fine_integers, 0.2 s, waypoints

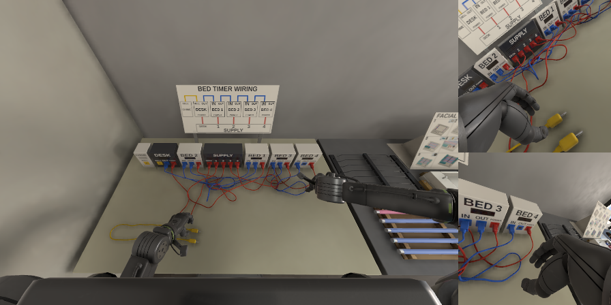R 419 -331 133, 10 10 -99, 71 -71 0, 27, tips 12 20 104, 17 59 105, 4 59 105, -11 59 103, -23 61 92. L 285 159 49, -2 -14 -99, -99 16 0, 28, tips 13 -19 104, 17 -60 105, 3 -59 105, -11 -60 102, -23 -62 91. Base. Head 0 50. Camera 128 -1 704, 64 0 -77, 0 -100 0
41925,-33050,13284,-28456,-11780,-2001,2667,1240,1967,10408,1738,5888,10486,359,5899,10502,-1077,5918,10258,-2314,6079,9182,28509,15907,4930,19710,-23062,1351,2750,1268,-1916,10439,1723,-5960,10481,342,-5893,10525,-1055,-5960,10191,-2310,-6168,9139,0,0,0,10,8782

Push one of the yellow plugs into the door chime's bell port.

41922,-33059,13290,-28474,-11755,-2016,2689,1198,1897,10411,1741,5879,10486,356,5893,10505,-1075,5950,10253,-2320,6041,9181,28085,14626,2906,19778,-23008,1354,2743,1263,-1927,10440,1720,-5950,10480,337,-5929,10472,-1053,-5964,10188,-2307,-6172,9137,-3,-9,-3,0,8783
